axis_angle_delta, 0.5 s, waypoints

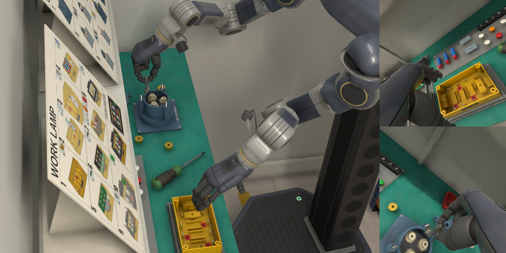R 503 -220 941, 0 0 -100, 100 -6 0, 0, tips 15 36 124, 16 58 125, 6 44 64, -10 41 57, -21 40 52. L 426 247 939, 0 0 -100, -100 0 0, 96, tips 15 12 123, 21 -106 124, 4 -106 125, -13 -107 122, -28 -104 102. Base. Camera 794 1168 2146, -21 -68 -70, -96 27 3

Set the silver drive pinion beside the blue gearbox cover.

right position: 7.4 -1.2 -0.6; rotation: -0.02 -0.02 -1.00 8.0; thumb: 0.1 1.0 -0.3; index: 0.1 -1.0 -0.3; middle: 0.0 0.1 -0.1; ring: 0.0 0.2 -0.2; little: 0.0 0.1 -0.1
base: 0.0 0.0 0.0
